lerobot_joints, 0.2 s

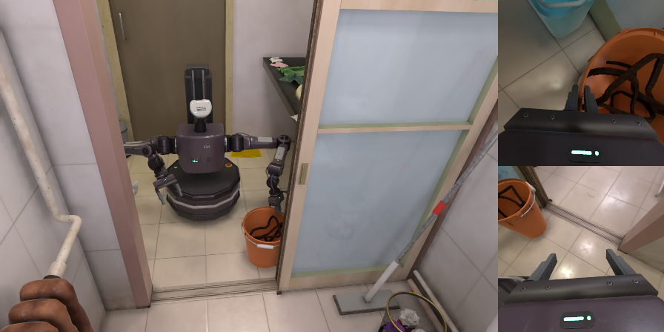R joints 115 75 -90 137 -66 2 -58, 451 -164 421, 53 37 -76, 58 -82 0, 96. L joints 116 91 -120 117 -72 -22 -16, 438 447 244, 36 19 -91, 75 -64 16, 11. Torso joints 31. Camera 1818 22 1556, -82 13 -56, 13 99 4
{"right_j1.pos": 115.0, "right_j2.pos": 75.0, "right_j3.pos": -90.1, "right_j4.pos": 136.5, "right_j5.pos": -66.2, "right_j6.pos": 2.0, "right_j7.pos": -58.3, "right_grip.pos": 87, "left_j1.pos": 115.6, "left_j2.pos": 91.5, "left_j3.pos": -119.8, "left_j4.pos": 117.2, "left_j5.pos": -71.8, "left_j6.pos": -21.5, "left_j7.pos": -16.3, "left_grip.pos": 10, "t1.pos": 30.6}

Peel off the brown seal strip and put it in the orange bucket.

{"right_j1.pos": 115.1, "right_j2.pos": 75.0, "right_j3.pos": -90.0, "right_j4.pos": 136.5, "right_j5.pos": -66.2, "right_j6.pos": 2.1, "right_j7.pos": -58.3, "right_grip.pos": 87, "left_j1.pos": 115.5, "left_j2.pos": 90.2, "left_j3.pos": -119.9, "left_j4.pos": 116.8, "left_j5.pos": -72.7, "left_j6.pos": -21.6, "left_j7.pos": -14.9, "left_grip.pos": 22, "t1.pos": 30.5}
